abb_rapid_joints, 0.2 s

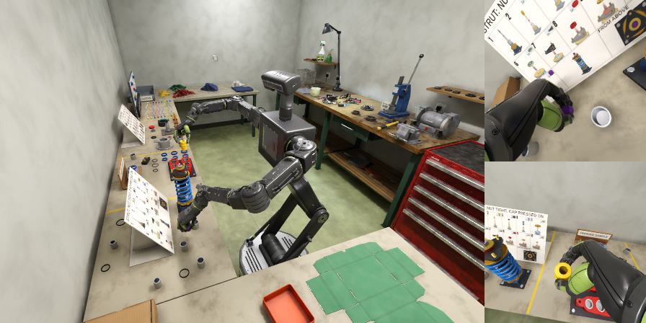R joints 109 84 -105 104 -84 48 -140, 496 -366 308, 9 49 -87, 98 -19 -1, 31, tips 15 22 124, 23 67 125, 6 68 125, -10 43 56, -22 42 51. L joints 78 27 -106 87 40 -56 82, 570 95 65, 0 1 -100, -100 2 0, 14, tips 15 -30 124, 24 -58 126, 6 -60 125, -10 -43 56, -22 -42 51. Torso joints 461. Base. Camera 607 951 929, -30 -80 -51, -94 35 0
T_ROB_R: MoveAbsJ [109.3,84.4,-104.7,104.4,-84.3,48.1,-140.0], vmax, fine, tool0;
T_ROB_R: g_MoveTo 31.1;
T_ROB_R: Set_thumb [15.3,21.7,124.4];
T_ROB_R: Set_index [23.1,67.3,125.3];
T_ROB_R: Set_middle [6.3,68.2,125.2];
T_ROB_R: Set_ring [-10.3,42.9,55.7];
T_ROB_R: Set_little [-22.0,41.7,51.1];
T_ROB_L: MoveAbsJ [78.2,26.6,-106.5,86.6,39.8,-56.5,81.9], vmax, fine, tool0;
T_ROB_L: g_MoveTo 14.2;
T_ROB_L: Set_thumb [15.1,-29.7,124.2];
T_ROB_L: Set_index [24.4,-57.9,126.1];
T_ROB_L: Set_middle [5.9,-59.9,125.0];
T_ROB_L: Set_ring [-9.9,-43.0,55.8];
T_ROB_L: Set_little [-21.7,-42.2,51.0];
Set_torso [461.1];
Set_base [0.0,0.0,0.0];

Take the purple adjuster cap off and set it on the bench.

T_ROB_R: MoveAbsJ [109.3,84.4,-104.7,104.3,-84.3,48.1,-140.0], vmax, fine, tool0;
T_ROB_R: g_MoveTo 16.4;
T_ROB_R: Set_thumb [16.3,42.7,119.3];
T_ROB_R: Set_index [21.9,56.5,122.3];
T_ROB_R: Set_middle [5.4,58.9,121.6];
T_ROB_R: Set_ring [-10.6,42.4,56.2];
T_ROB_R: Set_little [-21.3,40.9,51.8];
T_ROB_L: MoveAbsJ [74.1,25.7,-106.7,82.7,36.1,-53.5,82.9], vmax, fine, tool0;
T_ROB_L: g_MoveTo 0.0;
T_ROB_L: Set_thumb [16.4,-41.5,121.1];
T_ROB_L: Set_index [22.4,-50.3,123.3];
T_ROB_L: Set_middle [5.9,-55.3,123.3];
T_ROB_L: Set_ring [-10.2,-42.5,56.0];
T_ROB_L: Set_little [-20.9,-41.5,51.3];
